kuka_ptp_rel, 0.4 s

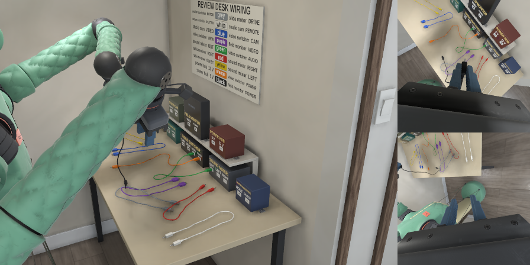R joints 120 100 -82 117 -48 105 -154, 437 -566 546, 8 52 -85, 16 -85 -50, 30. L joints 113 19 -90 125 -88 116 145, 554 -28 456, 44 42 -79, 69 -73 0, 12. Torso joints 711. Base. Camera 199 -1352 890, 40 83 -39, 90 -44 -1

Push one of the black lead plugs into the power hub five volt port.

L: PTP_REL {A1 11.78, A2 1.16, A3 -3.05, A4 -5.58, A5 4.91, A6 -6.44, A7 -11.91}
L: GRIP(6.7)
